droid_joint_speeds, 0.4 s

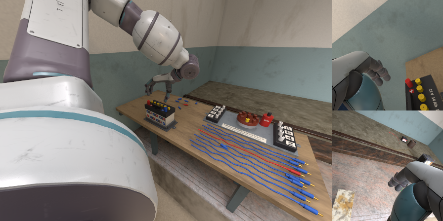R joints 115 39 -45 99 57 -106 42, 805 -216 358, 0 0 -100, 100 -1 0, 119, tips 21 -14 152, 30 130 154, 6 130 155. L joints 37 133 -26 121 95 -102 153, 357 680 225, -21 20 -96, 71 -64 -29, 85, tips 21 -5 153, 34 -111 155, 9 -111 155. Torso joints 343. Base. Head 70 31. Camera 193 83 496, 29 80 -52, 94 -34 0

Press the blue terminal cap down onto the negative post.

[-0.01, 0.00, 0.00, 0.00, 0.00, 0.01, -0.01, 0.00, 0.000, 0.000, 0.000, 0.000, 0.000, 0.000, 0.000, 0.000, 0.000, -0.07, -0.04, 0.01, 0.00, -0.02, 0.01, 0.08, 0.28, 0.000, 0.000, 0.000, 0.000, 0.000, 0.000, 0.000, 0.000, 0.000, 0.000, 0.000, 0.000, 0.000, 0.00, 0.00]
